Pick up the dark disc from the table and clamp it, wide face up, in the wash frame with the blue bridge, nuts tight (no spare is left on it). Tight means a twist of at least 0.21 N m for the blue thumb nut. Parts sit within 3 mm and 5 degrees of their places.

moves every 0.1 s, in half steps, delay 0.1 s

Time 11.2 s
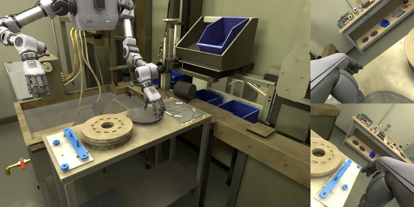C524 R369579467500600500560500420096t515488623i526605624m505606625r484606622l460602603e288521535 L493621500500600500439500579096t515512623i526395624m505394625r484394622l460398603e456558597

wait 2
Lr501511501l500502501
Lr504542494l505524507
Lr505563467l511553495
Lr503549448l512560467
Lr501521458l507537454
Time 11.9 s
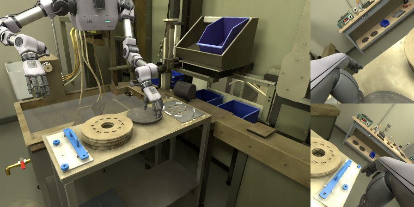C524 R369579467500600500560500420096t515488623i526605624m505606625r484606622l460602603e288521535 L493621500500600500439500579096t515512623i526395624m505394625r489458590l472453596e456558597

Lr500503480l501509467
Lr500501493l499498485
Lr500500495l500499494
hold
Rr501490501l500498501
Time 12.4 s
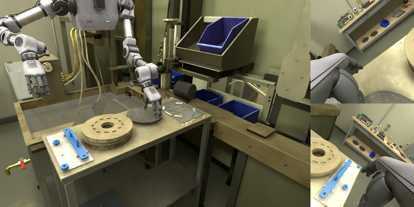C524 R369579467500600500560500420096t515488623i526605624m505606625r484606622l460602603e288521535 L493621500500600500439500579096t515512623i526395624m505394625r489460567l473462560e456558597

Rr504458494l505476507
Rr505437467l511447495
Rr503450447l512440467
Rr501479458l507463454
Rr500498478l501491467
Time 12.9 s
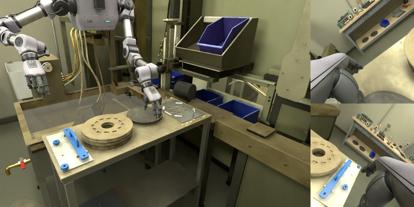C524 R369579467500600500560500420096t515488623i526605624m505606625r489539574l474536576e288521535 L493621500500600500439500579096t515512623i526395624m505394625r489460566l473463560e456558597

Rr500500492l499502485
Rr500500496l500501494
L503500499
L508496497497498497500
L517490492494494493500
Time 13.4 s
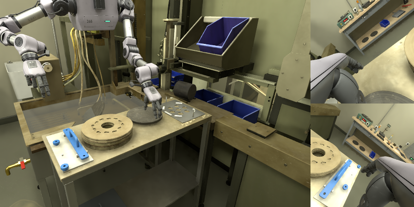C524 R369579467500600500560500420096t515488623i526605624m505606625r489540566l473537560e288521535 L494621500501600499439501579096t515512623i526395624m505394625r489460566l473463560e456558597

L526484486492490490500
L539476478487488485500
L550466473480486482500
L559456468475484477500
L563444463471486473500
